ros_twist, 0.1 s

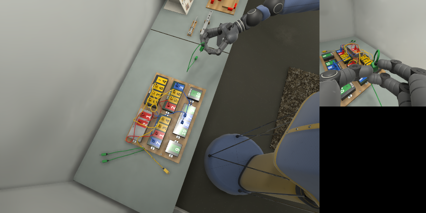R 668 -163 1155, 46 80 -38, 87 -49 4, 0, tips 0 -11 159, 15 18 164, -15 -1 157. Base. Camera 444 428 2005, 23 -22 -95, -79 -62 -5

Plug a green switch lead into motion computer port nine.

twist: {linear: {x: -0.096, y: 0.139, z: -0.093}, angular: {x: -0.37, y: 0.08, z: 0.02}}
gripper: {position: 0.000}
thumb: {thumb_x: 0.000, thumb_y: 0.000, thumb_z: 0.000}
index: {index_x: 0.000, index_y: 0.000, index_z: 0.000}
middle: {middle_x: 0.000, middle_y: 0.000, middle_z: 0.000}
cmd_vel: {linear: {x: 0.000, y: 0.000}, angular: {z: 0.00}}
